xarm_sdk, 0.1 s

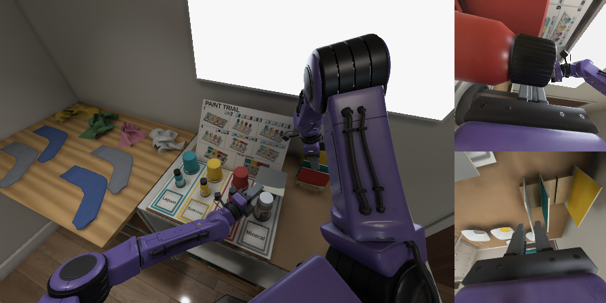R 362 -558 162, -32 -27 -91, 64 -77 0, 22. L 399 -322 117, 26 -97 0, 1 1 100, 3. Base. Camera 122 -39 683, 63 -34 -70, -47 -88 0
right.set_servo_cartesian([362.4, -558.0, 162.1, 180.0, 25.0, 39.7])
right.set_gripper_position(199)
left.set_servo_cartesian([399.1, -321.8, 116.6, 89.8, 0.4, 14.9])
left.set_gripper_position(26)
base.move(0.0, 0.0, 0.0)

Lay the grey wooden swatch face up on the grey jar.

right.set_servo_cartesian([357.7, -562.7, 141.3, 180.0, 25.0, 39.7])
left.set_servo_cartesian([399.3, -322.0, 115.6, 90.1, 0.1, 14.9])
left.set_gripper_position(156)
